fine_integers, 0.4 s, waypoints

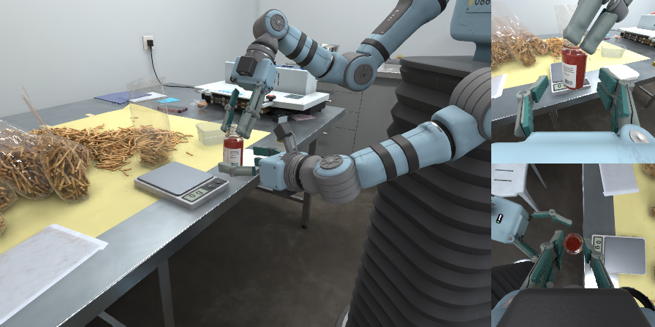R 551 -125 967, 41 40 -82, 70 -71 1, 32. L 545 -88 899, 45 -87 -21, -89 -46 -2, 85. Camera 687 508 1173, -22 -88 -41, -97 24 2
55128,-12488,96725,-25880,-10655,-8236,3249,54466,-8833,89925,17383,-10777,14136,8499

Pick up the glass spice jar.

53352,-8887,96316,-25831,-10616,-8181,1452,54473,-8840,89882,17461,-10575,14190,8499
